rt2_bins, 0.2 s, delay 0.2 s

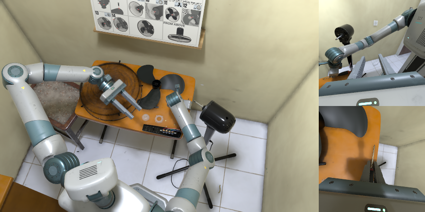R 731 9 691, 35 -12 -93, 24 -95 21, 12. L 460 155 1005, -18 -92 -34, -97 10 24, 52. Base. Camera 29 -257 2259, 37 23 -90, 48 -88 -3

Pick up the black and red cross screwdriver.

0 128 127 127 128 128 128 231 128 128 128 128 128 128 151 128 128 128
